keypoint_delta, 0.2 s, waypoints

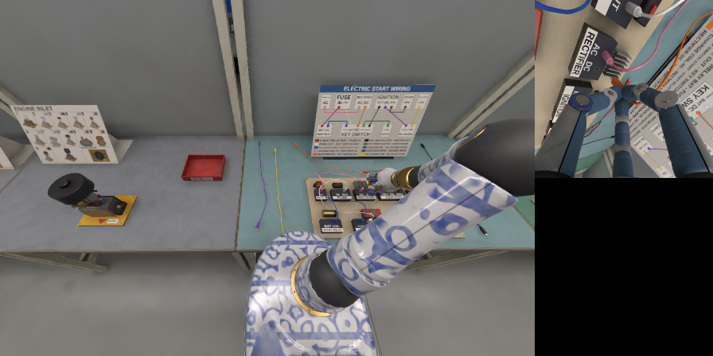R 453 632 427, 1 85 53, -3 -53 85, 0, tips 0 -9 147, 8 1 144, -7 1 144. Base. Head 0 55. Camera 770, 0 82 57, 100 0 0

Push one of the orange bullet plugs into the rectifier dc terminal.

R514515493500502496501502496t500508496i486493490m512495492 B500500500
